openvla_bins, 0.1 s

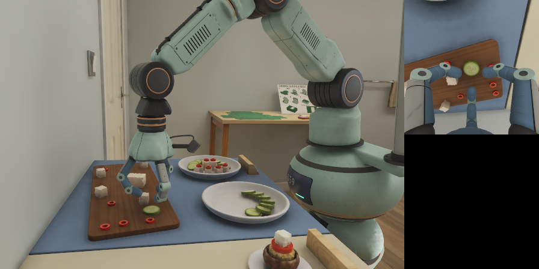R -110 136 616, -3 98 20, -45 16 -88, 41, tips 0 -28 132, 25 15 133, -25 14 132. Base. Camera 309, 3 -98 -20

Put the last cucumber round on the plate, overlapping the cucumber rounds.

128 129 127 128 128 128 73 128 128 128 128 128 128 128 128 128 128 128 128
